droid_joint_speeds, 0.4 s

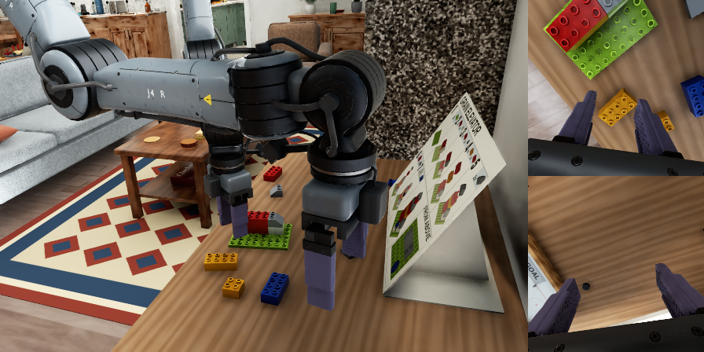R joints 30 0 0 66 -4 -96 4, 600 -240 958, 0 0 -100, 0 100 0, 94. L joints 0 1 -45 86 -14 -86 -60, 302 -33 829, 0 0 -100, 88 -48 0, 48. Torso joints 592. Base. Camera 743 -628 1266, -48 78 -41, 86 50 -5

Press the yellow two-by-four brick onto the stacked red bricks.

[0.00, 0.00, 0.00, 0.00, 0.00, 0.00, 0.00, 0.00, 0.23, -0.07, -0.24, -0.36, -0.51, 0.21, -0.56, 0.49, 0.000, 0.000, 0.000, 0.000]
